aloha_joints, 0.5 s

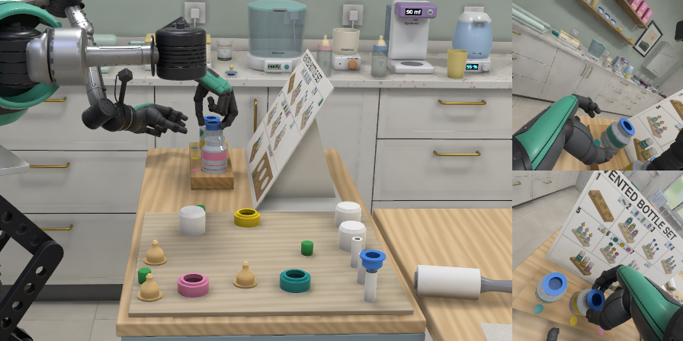R joints 95 33 -94 99 60 -96 105, 521 -115 121, -8 4 -100, 76 -64 -9, 33, tips 15 21 125, 24 69 125, 6 70 125, -10 41 65, -21 40 58. L joints 108 4 -137 113 -156 92 39, 503 -5 89, 80 -48 -36, -51 -86 -1, 66, tips 15 -6 124, 24 -87 126, 6 -87 125, -10 -40 66, -22 -39 60. Torso joints 315. Base. Camera -542 -1703 642, 57 76 -32, 80 -59 2
[1.887, 0.062, -2.399, 1.973, -2.716, 1.606, 0.673, 0.69, 0.015, -0.006, 0.124, 0.024, -0.087, 0.126, 0.006, -0.087, 0.125, -0.010, -0.040, 0.066, -0.022, -0.039, 0.060, 1.654, 0.580, -1.636, 1.734, 1.053, -1.684, 1.826, 0.34, 0.015, 0.021, 0.125, 0.024, 0.069, 0.125, 0.006, 0.070, 0.125, -0.010, 0.041, 0.065, -0.021, 0.040, 0.058, 0.315, 0.000, 0.000, 0.000]

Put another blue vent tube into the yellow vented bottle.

[1.887, 0.062, -2.398, 1.972, -2.716, 1.605, 0.672, 0.69, 0.015, -0.006, 0.124, 0.024, -0.087, 0.126, 0.006, -0.088, 0.125, -0.010, -0.040, 0.066, -0.021, -0.039, 0.059, 1.646, 0.583, -1.635, 1.733, 1.055, -1.675, 1.825, 0.41, 0.015, 0.018, 0.125, 0.024, 0.073, 0.125, 0.006, 0.073, 0.125, -0.010, 0.041, 0.065, -0.021, 0.040, 0.058, 0.315, 0.000, 0.000, 0.000]
